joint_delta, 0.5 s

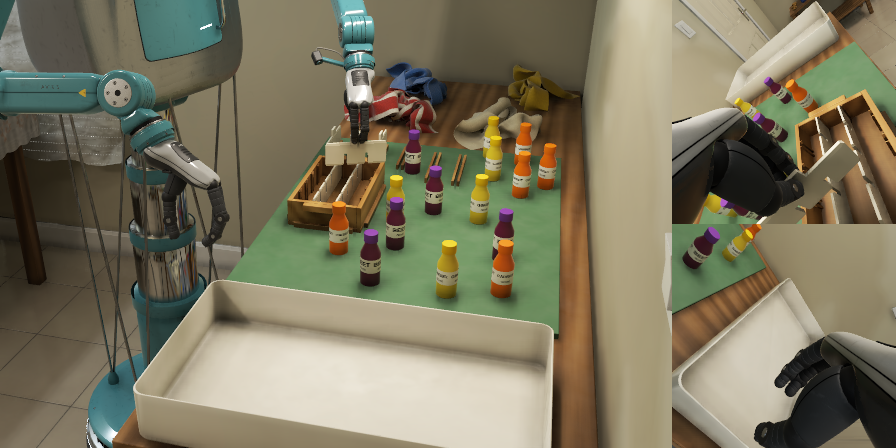R joints 14 47 -29 105 26 -58 11, 463 -327 1001, 9 -24 -97, 94 35 0, 42, tips 15 18 124, 21 75 126, 4 75 126. L joints 15 61 -51 110 51 -31 -2, 354 243 953, 3 -3 -100, -71 71 -4, 0, tips 16 -37 123, 21 -53 124, 4 -52 125. Torso joints 508. Base. Camera 1270 -1045 1560, -53 71 -46, 80 60 0

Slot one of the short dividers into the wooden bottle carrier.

R500500500500501501500501t500500500i500500500m500500500 L635384403440639417266501t502486495i499509496m500506497 B500500500
